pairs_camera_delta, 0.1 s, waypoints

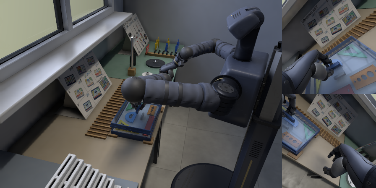R 144 -71 1461, -4 85 52, -97 -15 18, 20, tips 14 23 124, 15 72 126, 7 43 74, -10 40 66, -21 39 60. L -11 70 1275, -11 84 53, 96 23 -15, 9, tips 15 -34 124, 25 -57 126, 6 -58 125, -10 -41 59, -21 -39 54. Base. Camera 816, 3 -85 -52

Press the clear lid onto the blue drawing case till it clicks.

R: position x=+0 y=+0 z=+0 grip=+1 thumb thumb_x=+0 thumb_y=+0 thumb_z=+0 index index_x=+0 index_y=+0 index_z=-1 middle middle_x=+0 middle_y=+0 middle_z=+0 ring ring_x=+0 ring_y=+0 ring_z=+0 little little_x=+0 little_y=+0 little_z=+0 | L: position x=+0 y=+3 z=+1 rotation rx=+0.0 ry=-0.1 rz=-0.4 grip=-9 thumb thumb_x=+2 thumb_y=-20 thumb_z=-7 index index_x=-2 index_y=+11 index_z=-4 middle middle_x=+0 middle_y=+9 middle_z=-4 ring ring_x=+0 ring_y=+1 ring_z=+0 little little_x=+0 little_y=-1 little_z=-1 | base forward=+0 left=+0 turn_left=+0.0
